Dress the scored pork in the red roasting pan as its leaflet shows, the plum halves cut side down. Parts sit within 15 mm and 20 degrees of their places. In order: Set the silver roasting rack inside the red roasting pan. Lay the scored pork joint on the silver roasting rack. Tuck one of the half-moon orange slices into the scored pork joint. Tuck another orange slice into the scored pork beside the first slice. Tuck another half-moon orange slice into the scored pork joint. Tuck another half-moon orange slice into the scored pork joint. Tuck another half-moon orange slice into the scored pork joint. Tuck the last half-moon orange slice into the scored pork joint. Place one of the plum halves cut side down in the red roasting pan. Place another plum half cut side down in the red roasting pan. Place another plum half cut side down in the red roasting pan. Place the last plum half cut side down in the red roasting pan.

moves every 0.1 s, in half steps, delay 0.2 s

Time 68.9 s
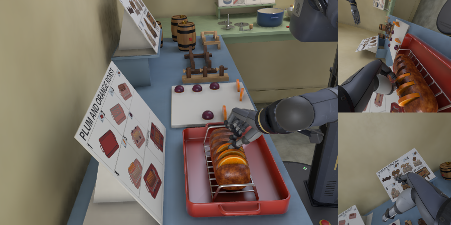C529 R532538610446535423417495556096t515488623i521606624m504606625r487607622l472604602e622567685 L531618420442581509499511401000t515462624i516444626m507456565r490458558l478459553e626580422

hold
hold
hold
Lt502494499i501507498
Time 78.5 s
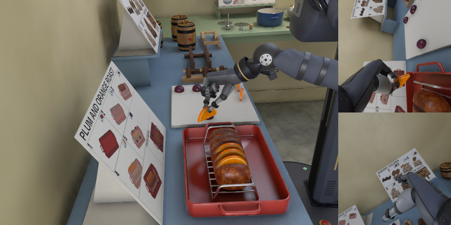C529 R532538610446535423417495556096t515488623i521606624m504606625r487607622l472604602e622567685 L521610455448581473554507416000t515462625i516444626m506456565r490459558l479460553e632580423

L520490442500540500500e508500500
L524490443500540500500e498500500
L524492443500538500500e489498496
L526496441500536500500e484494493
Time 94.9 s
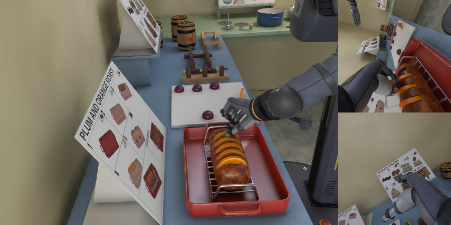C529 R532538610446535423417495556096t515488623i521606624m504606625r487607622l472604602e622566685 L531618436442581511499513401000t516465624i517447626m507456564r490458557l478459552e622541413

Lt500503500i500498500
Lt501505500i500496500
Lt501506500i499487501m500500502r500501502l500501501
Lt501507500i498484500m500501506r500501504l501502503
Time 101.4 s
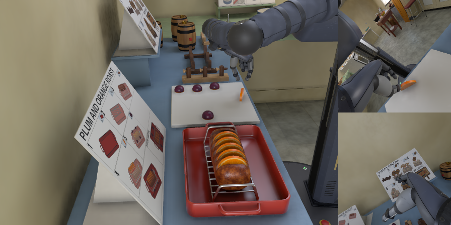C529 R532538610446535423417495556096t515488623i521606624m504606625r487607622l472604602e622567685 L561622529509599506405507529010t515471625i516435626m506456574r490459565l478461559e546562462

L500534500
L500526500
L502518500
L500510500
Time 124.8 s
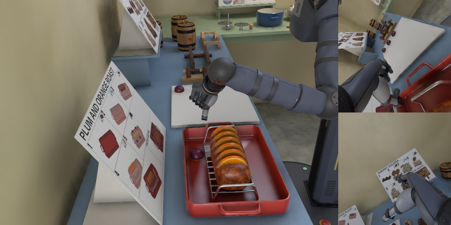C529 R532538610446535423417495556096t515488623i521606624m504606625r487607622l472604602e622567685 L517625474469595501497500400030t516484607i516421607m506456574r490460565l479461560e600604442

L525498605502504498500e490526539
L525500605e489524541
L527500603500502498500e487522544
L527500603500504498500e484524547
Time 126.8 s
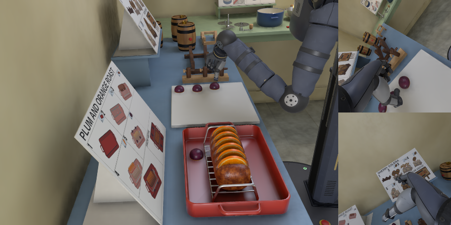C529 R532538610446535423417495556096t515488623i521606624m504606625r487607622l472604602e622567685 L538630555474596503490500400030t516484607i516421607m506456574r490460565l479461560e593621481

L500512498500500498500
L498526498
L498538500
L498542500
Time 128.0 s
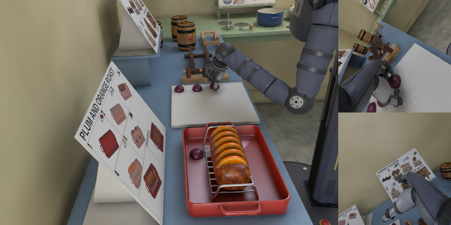C529 R532538610446535423417495556096t515488623i521606624m504606625r487607622l472604602e622567685 L537641555474597503490500400030t516484607i516421607m506456574r490460565l479461560e597621479

hold
L500500498t501495499i500505500
L501502496
hold
Lt500497500i500505500
L500500500t500502500i501505500
hold
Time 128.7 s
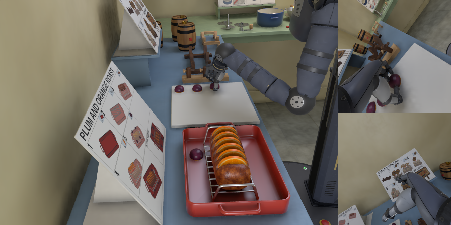C529 R532538610446535423417495556096t515488623i521606624m504606625r487607622l472604602e622567685 L537642555474597503490500400024t517480606i516426607m506456574r490460565l479461560e597621479

Lt500499500i500501500
Lt500497500m500500497r500499498l500500498
Lt500496500i500501500r500500497l501500497
Lt500497499i500502499m500500497
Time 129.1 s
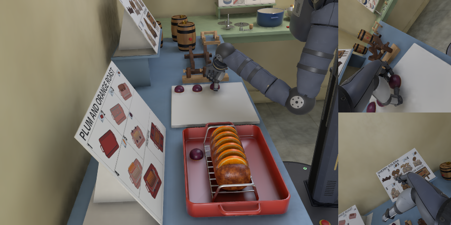C529 R532538610446535423417495556096t515488623i521606624m504606625r487607622l472604602e622567685 L537642555474597503490500400023t516481606i517429607m506456574r490460565l479461560e597621479

Lt500497499i500503499m500500497r500500497l501500497
Lm500500497
L500494500m500500497l500499498
L500486500r499499498
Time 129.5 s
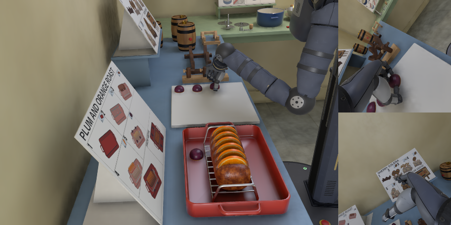C529 R532538610446535423417495556096t515488623i521606624m504606625r487607622l472604602e622567685 L537642555474597503490500400022t516479607i517428608m506456569r491460561l479461556e597621479

L500480500e493500508
L500478498e493500506
L502474481e496498493
L505470460t500498500i500503500
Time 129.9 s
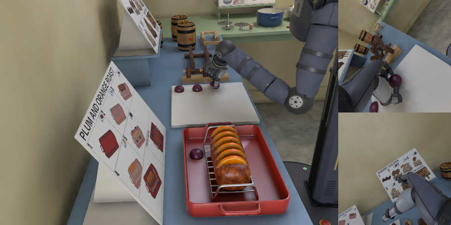C529 R532538610446535423417495556096t515488623i521606624m504606625r487607622l472604602e622567685 L537639555474597503490500400021t516479606i517429607m506456568r490459560l479460555e596621479

L509472432
L509482430t501496501i501504501m500500507r500501506l500501505
L505492460i500504501
Lt501496500i501504500
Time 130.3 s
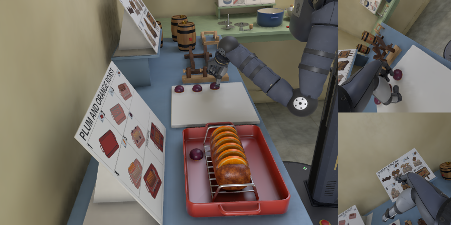C529 R532538610446535423417495556096t515488623i521606624m504606625r487607622l472604602e622567685 L539632543474597503490500400016t517476606i517433607m506457569r490459561l479460555e598620471

Lt500497500i500505500r500500502
Lt500497500i500505500
Lt500497500i500505500
Lt500497500i500505500
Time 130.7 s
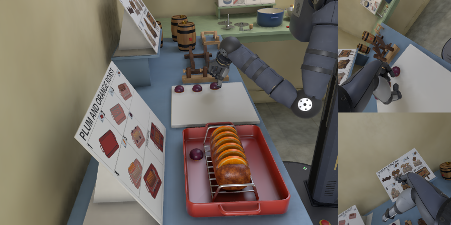C529 R532538611446535423417495556096t515488623i521606624m504606625r487607622l472604602e622567685 L539632542474597503490500400009t517472607i518438608m506456574r490460566l478461559e598619470

Lt500497500i501505500
Lt500496500i500505500
Lt500496500i501505500
Lt500496500i500505500
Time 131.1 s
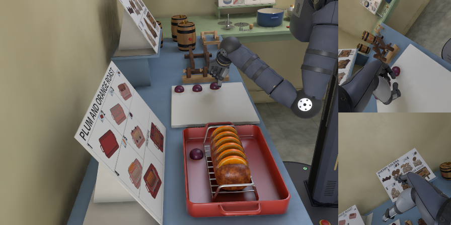C529 R532538610446535423417495556096t515488623i521606624m504606625r487607622l472604602e622567685 L539632541474597503490500400003t517468607i519443608m506456574r490460566l478461560e598619470

Lt500497500
Lt500497499
Lt500497499i500501499
Lt500496499
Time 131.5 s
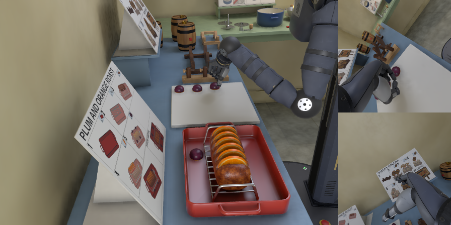C529 R532538610446535423417495556096t515488623i521606624m504606625r487607622l472604602e622567685 L539632542474597503490500400000t517464607i519448608m506457574r490460566l478461560e598619470

Lt500496500
Lt500496500
L501496504t500506501i499492500
L500490516t500515500i498484500
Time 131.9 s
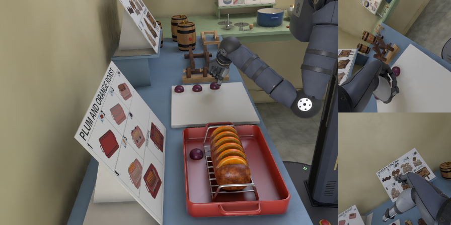C529 R532538610446535423417495556096t515488623i521606624m504606625r487607622l472604602e622567685 L539632542474597503490500400000t517460606i519448608m506456574r490460566l478461560e598619470

L498484535t499522501i497478500
L496478556t498518501i498480499
L495482561t498512502i499488499
L495500542t498505500
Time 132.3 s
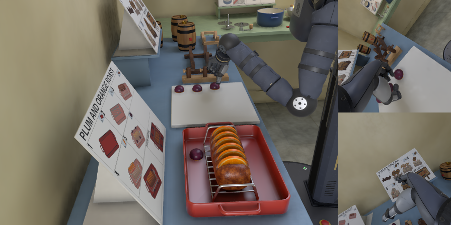C529 R532538610446535423417495556096t515488623i521606624m504606625r487607622l472604602e622567685 L539629549474597503490500400022t516479607i516427608m506456574r490460566l478461560e594620475

L498514519
L501512506t500501499
Lt501501499
L500502500
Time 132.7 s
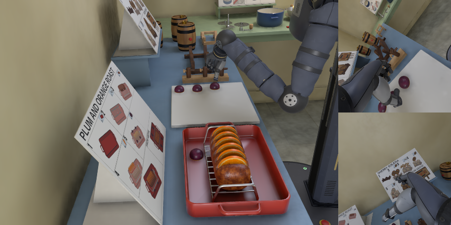C529 R532538611446535423417495556096t515488623i521606624m504606625r487607622l472604602e622567685 L538630555475597502490500400030t515484608i516422607m506456574r490460566l478461560e592620480

hold
hold
hold
L500510498
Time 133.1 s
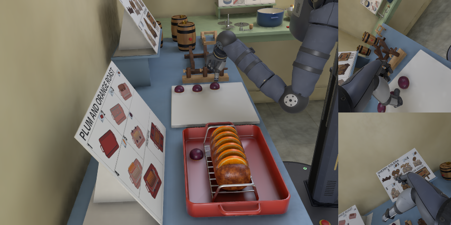C529 R532538610446535423417495556096t515488623i521606624m504606625r487607622l472604602e622567685 L538631555474597503490500400030t516485607i516422607m506456574r490460566l478461560e592620480

L498524498
L498536498500502500500e518506498
L498538500
L500530500
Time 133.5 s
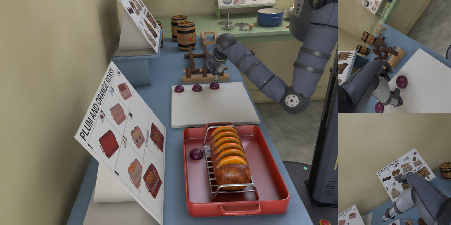C529 R532538610446535423417495556096t515488623i521606624m504606625r487607622l472604602e622567685 L538635555474597503490500401030t516485607i516422607m506456574r490460566l478461560e594621479

L500520500
L500514500
L500512500
L500508500
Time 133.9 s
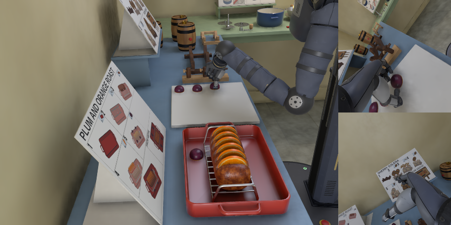C529 R532538610446535423417495556096t515488623i521606624m504606625r487607622l472604602e622567685 L537640555474597503489500401030t516485607i516422607m506456574r490460566l478461560e596621479

hold
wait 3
Lt501495499i500505500
L500502500
hold
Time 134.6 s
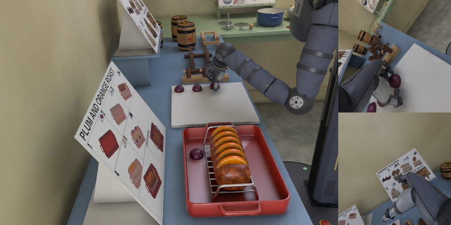C529 R532538610446535423417495556096t515488623i521606624m504606625r487607622l472604602e622567685 L537641555474597503489500401030t516484607i516422607m506456574r490460566l478461560e597621479

Lt500496500i500505500
Li500505500
Lt500501500i501505500
Li500501499m500500499
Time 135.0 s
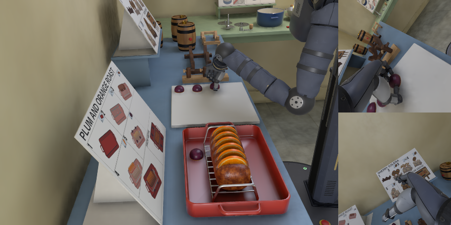C529 R532538610446535423417495556096t515488623i521606624m504606625r487607622l472604602e622567685 L537641555474597503489500401022t516480606i517428607m506456574r490460566l478461560e597621479

Lt500499499i500502499m500500497r500500497l501500498
Lt500497499i500502499
Lt500496500m500500497r500500497l501500497
Lm500500497r500500497l500500497
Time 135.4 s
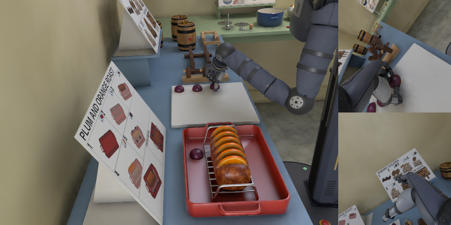C529 R532538610446535423417495556096t515488623i521606624m504606625r487607622l472604602e622567685 L537641555474597503489500401022t516480606i517429607m506456572r490460564l479461558e597621479

Lt500498499m500500497
Lm500500497r500499498l500499498
hold
hold
hold
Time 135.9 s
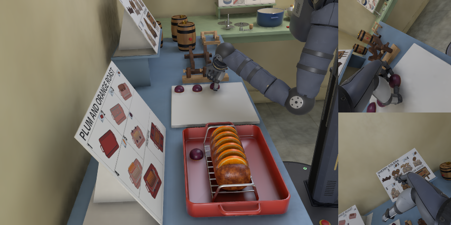C529 R532538610446535423417495556096t515488623i521606624m504606625r487607622l472604602e622567685 L537641555474597503489500401022t517479606i517428607m506456568r490460561l479460555e597621479

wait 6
L502496500
L502490500
L500484500
L498480500
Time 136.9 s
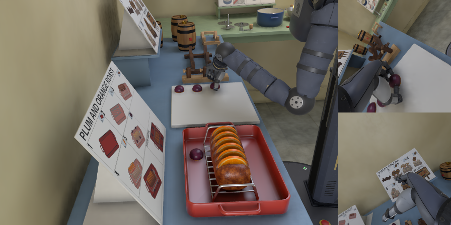C529 R532538610446535423417495556096t515488623i521606624m504606625r487607622l472604602e622567685 L538641555475597503489500401021t517479606i517428608m506456568r490459561l479460555e597621479

L502476489
L504470470
L506470445500498502500
L511476422e525490445
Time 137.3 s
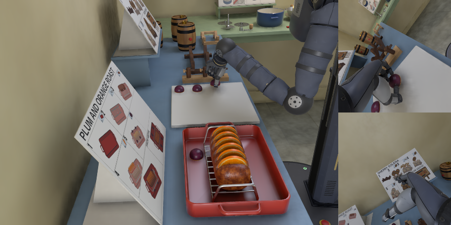C529 R532538611446535423417495556096t515488623i521606624m504606625r487607622l472604602e622567685 L538635552474597503489500401021t517479606i517428608m506456568r490459561l479460555e595621477

L512482405500498502500e536486433
L512484399e541480425
L514488397500498502500e544476423
L514490397498496502500e549472426
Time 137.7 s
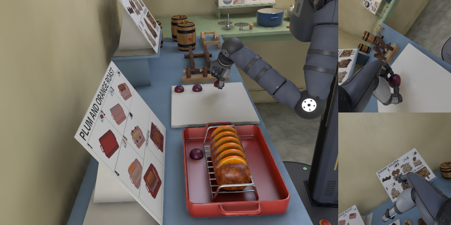C529 R532538610446535423417495556096t515488623i521606624m504606625r487607622l472604602e622567685 L540631536473596503491500400021t517479606i517428608m506456568r490459561l479460555e600619467

L514490397e552468431
L514490398500496500500
L512492399500496502500
L512492397e557462451
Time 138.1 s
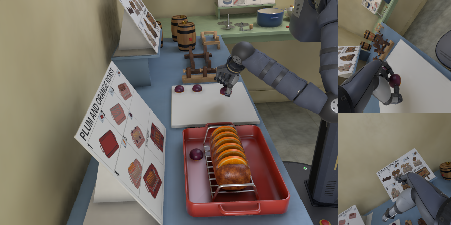C529 R532538610446535423417495556096t515488623i521606624m504606625r487607622l472604602e622567685 L543629513471596502493500400021t517479606i517428608m506456568r490459561l479460555e611613451

L514492397498498502500e555466461
L514492397498496500500e553470470
L512490397498496500500e548472477
L512490397498498502500e544476484
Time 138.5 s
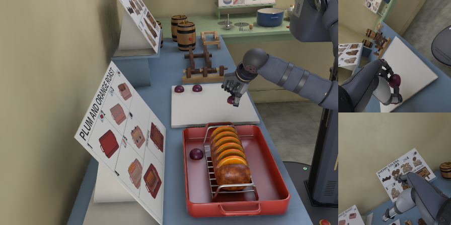C529 R532538610446535423417495556096t515488623i521606624m504606625r487607622l472604602e622567685 L546627488470595502495501400021t517479606i517428608m506456568r490459561l479460555e626603439

L514494397498498502500
L514498397500496500500
L512502397500496500500
L512510399
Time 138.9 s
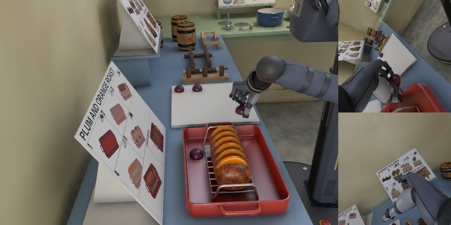C529 R532538610446535423417495556096t515488623i521606624m504606625r487607622l472604602e622567685 L549625466468595502497501400021t517479606i517428608m506456568r490459561l479460555e635598436

L514524405498498500500
L511544413498498500500
L506558437
L503562469
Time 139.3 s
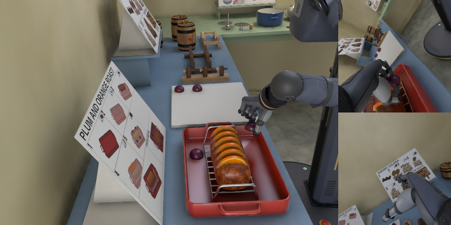C529 R532538610446535423417495556096t515488623i521606624m504606625r487607622l472604602e622567685 L551628448467595501499501400021t517479606i517428608m506456568r490459561l479460555e638597435

L500552492
L500536500
L500522502
L500516502
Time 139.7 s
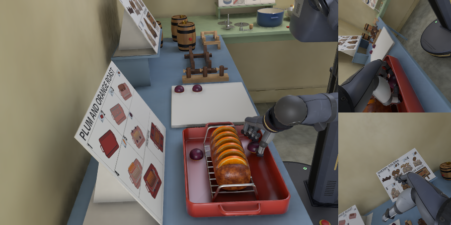C529 R532538610446535423417495556096t515488623i521606624m504606625r487607622l472604602e622567685 L552641441467595501499501400021t517479606i517428608m506456568r490459561l479460555e638598437

L500512500
hold
hold
hold
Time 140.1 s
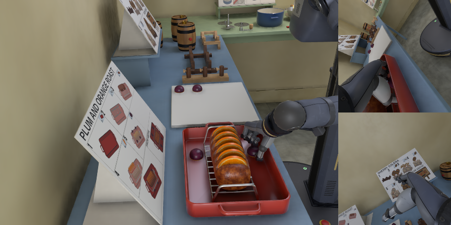C529 R532538610446535423417495556096t515488623i521606624m504606625r487607622l472604602e622567685 L552644441467595501499500400021t517479606i517428608m506456568r490459561l479460555e638599437

Lt500499500i500502500
Lt501500500i500501500
Lt500502500i500498500
Lt499503500i500497500
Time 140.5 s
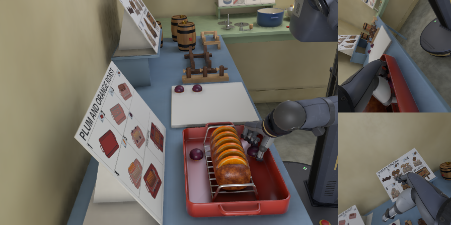C529 R532538610446535423417495556096t515488623i521606624m504606625r487607622l472604602e622567685 L552644441467595500499500400021t517479606i517428608m506456568r490459561l479460555e638599437

Lt498504500i499495500
Lt499504501i499495500m500500502r500500502l500500501
Lm500500504l500501502
Lm500500505r500501503l501502503
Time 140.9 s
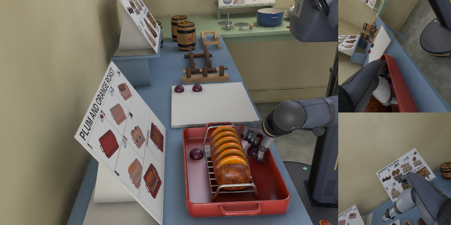C529 R532538610446535423417495556096t515488623i521606624m504606625r487607622l472604602e622567685 L552644441467595500499500400027t516482607i516425608m506456568r490459561l479460555e638599437

Lm500500504r500501503l501501503
Lm500500503r500500502l500500502
L500492500r500500502
L500480500l500500501
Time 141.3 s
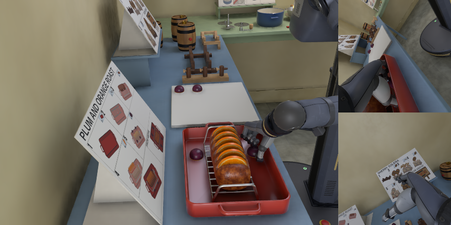C529 R532538610446535423417495556096t515488623i521606624m504606625r487607622l472604602e622567685 L552644441467595500499500400030t516484607i516422608m506456573r490460564l479461558e638599437

L498462502
L497442507r500500501
L491430523
L478426548
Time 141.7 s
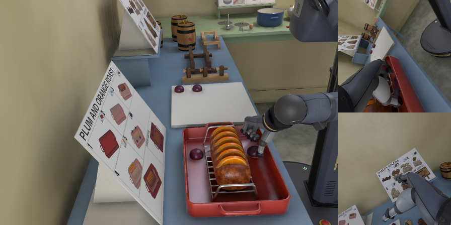C529 R532538610446535423417495556096t515488623i521606624m504606625r487607622l472604602e622567685 L552638442467595500499500400030t516484607i516422608m506456574r490460566l479461559e638598436

L466438569
L459458585500502500500
L457476592
L455486594502502498500
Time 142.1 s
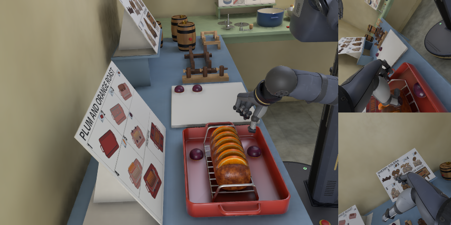C529 R532538610446535423417495556096t515488623i521606624m504606625r487607622l472604602e622567685 L547624453468595500499500400030t516484607i516422608m506456574r490460566l479461559e635596433

L456494596502504498500
L454500596
L454504596500502500500
L454506596502502498500e423520523
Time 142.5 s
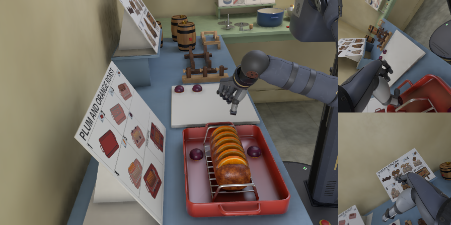C529 R532538610446535423417495556096t515488623i521606624m504606625r487607622l472604602e622567685 L536621476469595501497500400030t516484607i516422608m506456574r490460566l479461559e618596432

L454506596e420526536
L454504596502504500500e420528546
L454504596e422528554
L454504598500502500500e422528563
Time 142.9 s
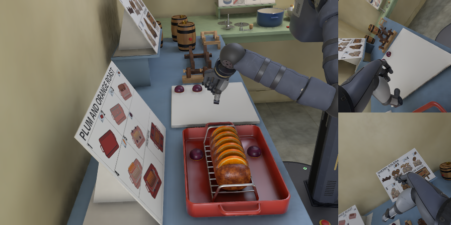C529 R532538610446535423417495556096t515488623i521606624m504606625r487607622l472604602e622567685 L526622497471596501495500400030t516484607i516422608m506456574r490460566l479461559e601601438

L454504598500502498500e425524568
L454504596502504498500e430518573
L454504596e435514576
L456506596500502500500
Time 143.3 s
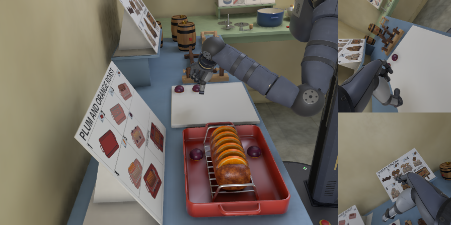C529 R532538610446535423417495556096t515488623i521606624m504606625r487607622l472604602e622567685 L516623518472596502493500400030t516484607i516422608m506456574r490460566l479461559e585605453

L456506596500502500500
L456506596502502500500
L459510591502502500500
L463514582500502500500
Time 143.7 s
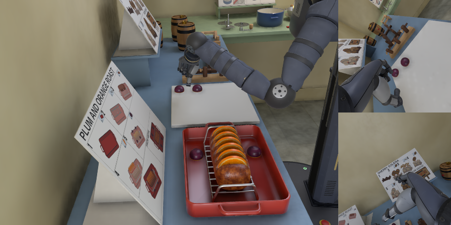C529 R532538610446535423417495556096t515488623i521606624m504606625r487607622l472604602e622567685 L506625538474596502491500400030t516484607i516422608m506456574r490460566l479461559e572606469

L471518562
L483522535
L494520512
L498512502
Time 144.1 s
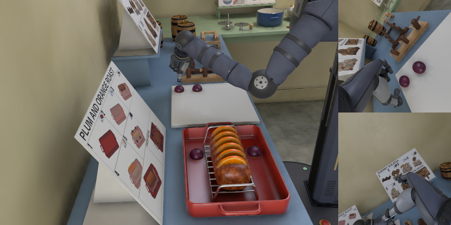C529 R532538611446535423417495556096t515488623i521606624m504606625r487607622l472604602e622567685 L500628552474597502490500400030t516484607i516422608m506456574r490460566l479461559e565605481

L500504500
hold
hold
hold
